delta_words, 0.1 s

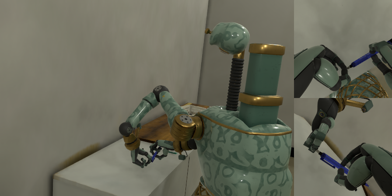R 73 520 1299, -47 84 25, -79 -53 31, 1, tips 14 29 90, 16 47 91, 5 38 53. L 57 529 1232, 89 46 5, 46 -85 -26, 0, tips 14 -33 90, 16 -42 92, 6 -36 58. Camera 588, 2 19 98, 100 -8 0

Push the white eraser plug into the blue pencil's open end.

R near 1 close 1t501506497i501494497m500500500 L right 1 up 1 away 2t500498499i501503498m500500500
